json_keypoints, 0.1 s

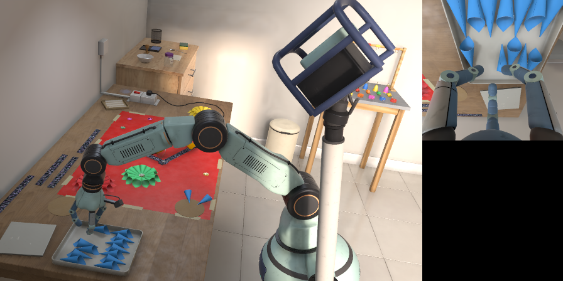R 623 104 824, 10 -2 -99, 50 86 4, 38, tips 0 -27 147, 23 13 147, -23 14 147. Base. Camera 218 1137 1722, 4 -89 -45, -99 -11 13
{"arm": {"points": [611.4, 106.1, 943.6, 608.8, 79.2, 823.1, 637.9, 129.1, 825.2], "thumb": [0.0, -27.0, 146.5], "index": [23.2, 13.2, 146.7], "middle": [-23.3, 13.7, 146.7]}, "base": [0.0, 0.0, 0.000]}

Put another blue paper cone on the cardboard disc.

{"arm": {"points": [626.3, 123.8, 924.0, 626.5, 98.7, 803.1, 652.3, 150.3, 806.3], "index": [22.6, 13.3, 146.2], "middle": [-23.2, 14.1, 146.8]}}
